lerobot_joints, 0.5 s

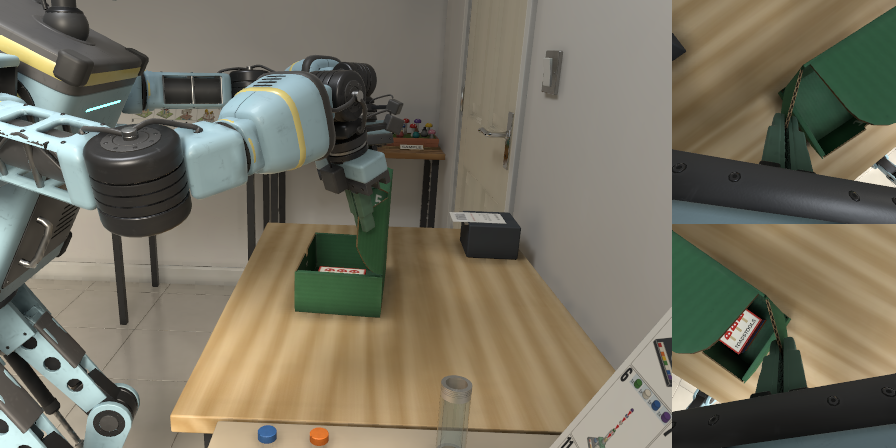R joints 108 37 -70 91 79 -84 14, 607 -162 175, 26 24 -93, 62 -79 -2, 2. L joints 115 26 -80 74 89 -78 -6, 644 103 175, 20 -29 -94, -81 -59 1, 2. Torso joints 402. Base. Camera 527 -1039 437, 4 96 -29, 100 -3 2
{"right_j1.pos": 107.8, "right_j2.pos": 36.9, "right_j3.pos": -70.3, "right_j4.pos": 91.4, "right_j5.pos": 79.0, "right_j6.pos": -83.7, "right_j7.pos": 14.3, "right_grip.pos": 2, "left_j1.pos": 115.2, "left_j2.pos": 25.7, "left_j3.pos": -80.1, "left_j4.pos": 74.1, "left_j5.pos": 88.7, "left_j6.pos": -77.8, "left_j7.pos": -5.9, "left_grip.pos": 2, "t1.pos": 401.7, "forward.pos": 0.0, "left.pos": 0.0, "turn_left.pos": 0.0}

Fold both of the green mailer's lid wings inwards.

{"right_j1.pos": 110.2, "right_j2.pos": 29.9, "right_j3.pos": -74.3, "right_j4.pos": 95.0, "right_j5.pos": 67.9, "right_j6.pos": -92.4, "right_j7.pos": 59.0, "right_grip.pos": 0, "left_j1.pos": 117.2, "left_j2.pos": 22.9, "left_j3.pos": -83.8, "left_j4.pos": 83.8, "left_j5.pos": 75.9, "left_j6.pos": -81.0, "left_j7.pos": 42.7, "left_grip.pos": 0, "t1.pos": 402.2, "forward.pos": 0.0, "left.pos": 0.0, "turn_left.pos": 0.0}
